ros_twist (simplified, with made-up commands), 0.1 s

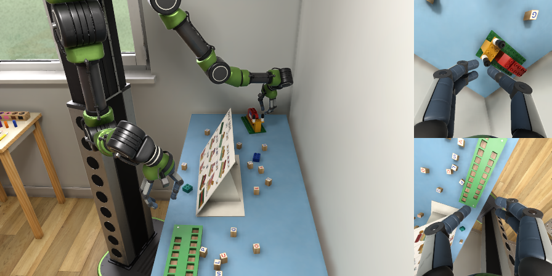R 355 -321 1038, 1 0 -100, -64 -77 -1, 43, tips 0 -31 145, 12 30 147, -12 30 147. L 395 621 885, -15 8 -99, -88 44 16, 15, tips 0 16 146, 12 -16 147, -12 -16 147. Base. Camera 796 -922 1693, -37 76 -53, 91 42 -3

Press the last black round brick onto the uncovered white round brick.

right_twist: {linear: {x: 0.000, y: 0.000, z: 0.000}, angular: {x: 0.00, y: 0.00, z: 0.00}}
right_gripper: {position: 0.044}
right_thumb: {thumb_x: 0.000, thumb_y: 0.000, thumb_z: 0.000}
right_index: {index_x: 0.000, index_y: 0.000, index_z: 0.000}
right_middle: {middle_x: 0.000, middle_y: 0.000, middle_z: 0.000}
left_twist: {linear: {x: 0.000, y: 0.000, z: 0.000}, angular: {x: 0.00, y: 0.00, z: 0.00}}
left_gripper: {position: 0.015}
left_thumb: {thumb_x: 0.000, thumb_y: 0.000, thumb_z: 0.000}
left_index: {index_x: 0.000, index_y: 0.000, index_z: 0.000}
left_middle: {middle_x: 0.000, middle_y: 0.000, middle_z: 0.000}
cmd_vel: {linear: {x: 0.000, y: 0.000}, angular: {z: 0.00}}
